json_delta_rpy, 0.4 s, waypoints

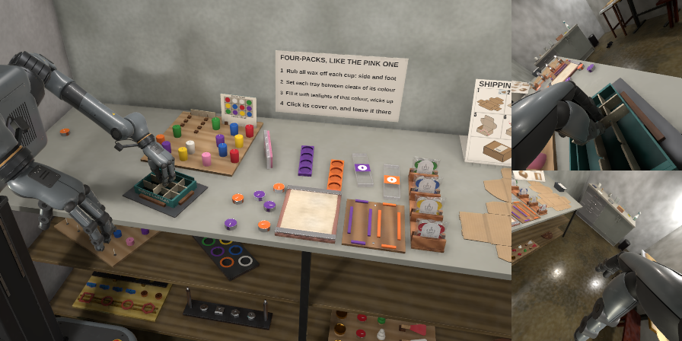R 494 -341 1317, 0 0 -100, 100 0 0, 96, tips 17 -13 122, 29 106 123, 6 107 125, -18 107 121. L 325 393 852, 8 -4 -100, -93 36 -9, 0, tips 17 -39 123, 24 -53 125, 6 -53 124, -14 -42 56. Base. Camera 935 -901 1883, -17 79 -58, 98 19 -3

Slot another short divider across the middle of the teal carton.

{"right": {"position": {"x": 0.1, "y": 0.4, "z": 0.1}}, "left": {"position": {"x": 0.2, "y": 0.4, "z": -13.0}, "rotation": {"roll": 0.0, "pitch": 0.0, "yaw": -0.5}, "thumb": {"thumb_x": 2.0, "thumb_y": -17.6, "thumb_z": -7.0}, "index": {"index_x": -0.9, "index_y": 10.4, "index_z": -4.1}, "middle": {"middle_x": 0.0, "middle_y": 7.6, "middle_z": -3.8}, "ring": {"ring_x": 0.2, "ring_y": 0.4, "ring_z": 0.7}}}
